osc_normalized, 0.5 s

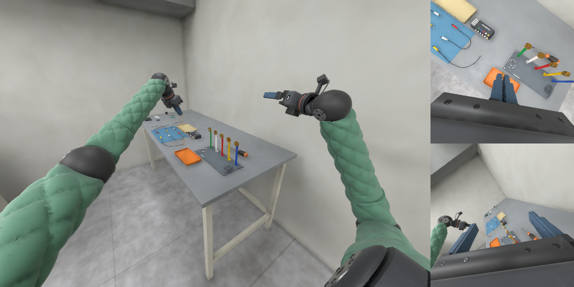R 535 -579 419, 98 -20 -7, -22 -91 -35, 110. L 1009 -315 299, 25 -47 -85, -88 -47 0, 3. Camera 140 -54 519, 78 -46 -44, -51 -86 0

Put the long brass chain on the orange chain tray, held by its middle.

[-0.002, 0.000, 0.001, 0.000, 0.000, 0.000, -1.00, -0.127, -0.026, -0.540, 0.005, 0.001, 0.014, 1.00]
